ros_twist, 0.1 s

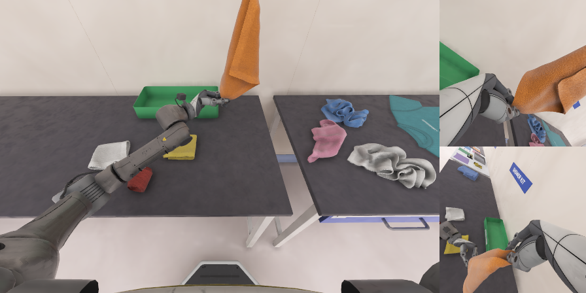R 739 -90 558, 0 0 -100, 63 78 0, 0, tips 19 50 132, 27 63 137, 5 57 135, -12 52 132. L 704 -24 234, 7 -99 -10, -100 -7 1, 0, tips 18 -45 135, 26 -57 136, 6 -55 135, -11 -51 131. Base. Head 0 49. Camera 135 0 606, 66 0 -75, 0 -100 0

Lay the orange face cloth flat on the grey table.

right_twist: {linear: {x: 0.001, y: -0.037, z: -0.015}, angular: {x: 0.00, y: 0.00, z: -0.09}}
right_gripper: {position: 0.000}
right_thumb: {thumb_x: 0.000, thumb_y: 0.000, thumb_z: 0.000}
right_index: {index_x: 0.000, index_y: 0.000, index_z: 0.000}
right_middle: {middle_x: 0.000, middle_y: 0.000, middle_z: 0.000}
right_ring: {ring_x: 0.000, ring_y: 0.000, ring_z: 0.000}
left_twist: {linear: {x: 0.006, y: 0.093, z: 0.056}, angular: {x: 0.46, y: 0.00, z: 0.02}}
left_gripper: {position: 0.000}
left_thumb: {thumb_x: 0.000, thumb_y: 0.000, thumb_z: 0.000}
left_index: {index_x: 0.000, index_y: 0.000, index_z: 0.000}
left_middle: {middle_x: 0.000, middle_y: 0.000, middle_z: 0.000}
left_ring: {ring_x: 0.000, ring_y: 0.000, ring_z: 0.000}
cmd_vel: {linear: {x: 0.000, y: 0.000}, angular: {z: 0.00}}
head: {pan: 0.00, tilt: 0.00}
